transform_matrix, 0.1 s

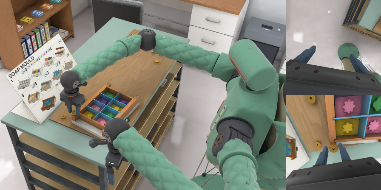R 840 164 88, 0 0 -100, -100 8 0, 35. L 467 509 263, 0 0 -100, 0 -100 0, 110. Base. Camera 202 1159 1289, 20 -70 -68, -95 -32 5
right matrix: -0.076 -0.997 0.004 0.840 -0.997 0.076 -0.004 0.164 0.004 -0.004 -1.000 0.088; gripper: 0.035
left matrix: 1.000 0.001 -0.003 0.467 0.000 -1.000 -0.002 0.509 -0.003 0.002 -1.000 0.263; gripper: 0.110
base: 0.000 0.000 0.000

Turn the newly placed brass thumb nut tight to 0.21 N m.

right matrix: 0.416 -0.909 0.004 0.840 -0.909 -0.416 -0.003 0.164 0.004 -0.003 -1.000 0.087
left matrix: 1.000 0.000 -0.002 0.467 0.000 -1.000 -0.001 0.509 -0.002 0.001 -1.000 0.263
